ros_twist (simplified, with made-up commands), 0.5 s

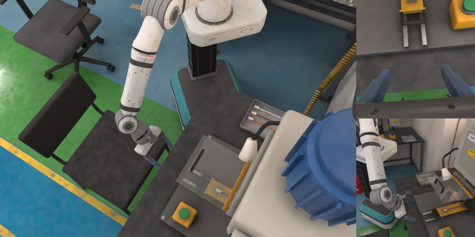R 614 -361 125, 40 41 -82, 70 -71 -1, 80. Camera 1015 -321 1219, -44 4 -90, 25 97 -8

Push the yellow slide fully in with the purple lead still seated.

finished: true
